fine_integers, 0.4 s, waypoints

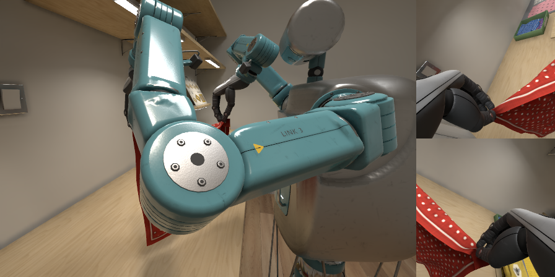R 331 -36 1139, 4 -2 -100, 88 -48 4, 0, tips 16 44 123, 22 56 125, 4 54 124. L 494 185 1140, 3 -2 -100, -82 56 -4, 1, tips 16 -41 122, 21 -56 125, 4 -59 124. Base. Camera 252 619 1220, 19 -96 -22, -98 -19 1
33084,-3560,113923,26772,15825,346,0,1562,4361,12266,2164,5575,12451,427,5449,12405,49352,18502,113958,-14563,27629,-510,140,1573,-4105,12249,2092,-5558,12451,445,-5931,12441,0,0,0

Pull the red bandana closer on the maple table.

31503,-2801,113807,27076,15518,171,0,1677,5166,11930,2040,4925,12244,436,5258,12312,48609,18809,113773,-14191,27944,-308,48,1599,-4129,12209,2128,-5552,12395,443,-5918,12439,-2,4,0
